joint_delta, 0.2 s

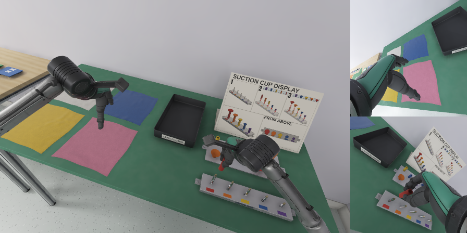R joints 49 43 -31 123 32 -108 57, 499 -212 154, 1 0 -100, 95 -32 1, 9, tips 15 33 124, 24 56 126, 7 58 126, -10 42 56, -22 42 51. L joints 90 43 -64 90 59 -84 42, 623 192 228, 0 0 -100, -100 -1 0, 96, tips 15 12 123, 21 -106 124, 4 -106 125, -13 -107 122, -28 -104 102. Torso joints 242. Base. Camera 191 21 619, 74 -11 -67, -4 -99 11

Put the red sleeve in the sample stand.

R492493491521494485517491t501514496i499493498m499491496r500501500l501499500 B500500500
